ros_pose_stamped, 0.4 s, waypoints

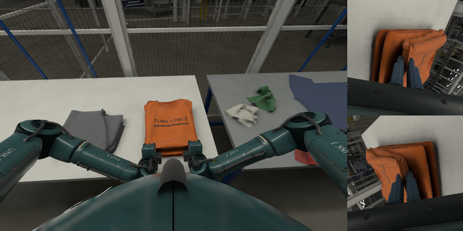R 421 -78 870, 82 5 -57, -57 -3 -82, 7. L 407 95 870, 82 4 -58, 57 3 82, 8. Base. Head 0 48. Camera 108 0 1420, 67 0 -74, 0 -100 0
right_pose: {position: {x: 0.4212, y: -0.0783, z: 0.8696}, orientation: {x: -0.645, y: 0.609, z: -0.314, w: 0.339}}
right_gripper: {position: 0.0071}
left_pose: {position: {x: 0.4070, y: 0.0948, z: 0.8703}, orientation: {x: 0.611, y: 0.644, z: 0.333, w: 0.318}}
left_gripper: {position: 0.0075}
base: {forward: 0.0000, left: 0.0000, turn_left: 0.000}
head: {pan: -0.002, tilt: 0.839}

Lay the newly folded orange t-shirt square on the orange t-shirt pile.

right_pose: {position: {x: 0.4248, y: -0.0784, z: 0.8739}, orientation: {x: -0.643, y: 0.608, z: -0.317, w: 0.341}}
right_gripper: {position: 0.0399}
left_pose: {position: {x: 0.4097, y: 0.0948, z: 0.8748}, orientation: {x: 0.611, y: 0.644, z: 0.333, w: 0.318}}
left_gripper: {position: 0.0235}
head: {pan: -0.003, tilt: 0.839}
